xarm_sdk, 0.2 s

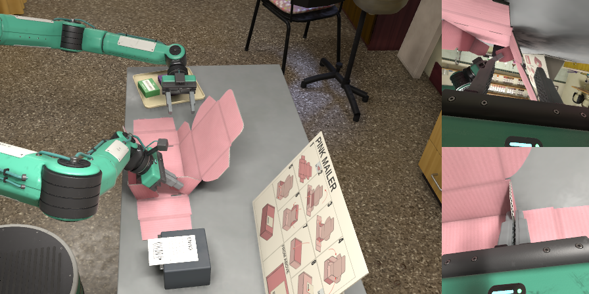R 638 -164 855, 71 0 -70, 0 -100 0, 2. L 693 153 869, -4 -92 -38, 100 -2 -5, 62. Base. Camera 512 -1129 1847, 18 73 -66, 98 -20 5
right.set_servo_cartesian([637.9, -163.6, 855.0, -179.7, -45.4, -0.4])
right.set_gripper_position(19)
left.set_servo_cartesian([693.1, 153.1, 868.9, -172.1, 67.3, 95.9])
left.set_gripper_position(483)
base.move(0.0, 0.0, 0.0)

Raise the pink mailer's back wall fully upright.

right.set_servo_cartesian([638.4, -165.6, 851.2, -180.3, -45.0, -0.1])
right.set_gripper_position(38)
left.set_servo_cartesian([696.3, 120.6, 851.7, -172.1, 66.9, 95.7])
base.move(0.0, -0.1, 0.0)
